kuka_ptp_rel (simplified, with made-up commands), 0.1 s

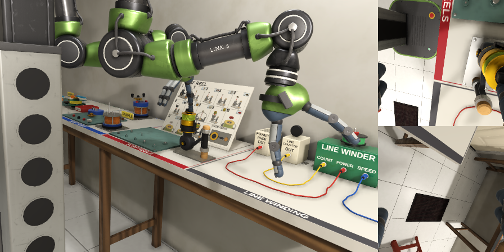R joints 61 -12 118 -8 -111 -2, 235 -556 184, 19 -55 -82, 46 -68 56, 126, tips 0 -75 146, 12 74 147, -12 74 147. L joints -38 0 110 -17 -86 -143, 398 -8 190, -20 -1 -98, 98 2 -21, 126, tips 0 77 145, 12 -74 147, -12 -74 147. Torso joints 789. Base. Camera -327 -747 338, 72 67 -21, 69 -72 7

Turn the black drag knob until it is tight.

R: PTP_REL {A1 -0.05, A2 0.01, A3 -0.01, A4 -0.01, A5 -0.01, A6 0.05}
L: PTP_REL {A1 0.36, A2 -0.49, A3 0.52, A4 0.15, A5 0.06, A6 -0.34}
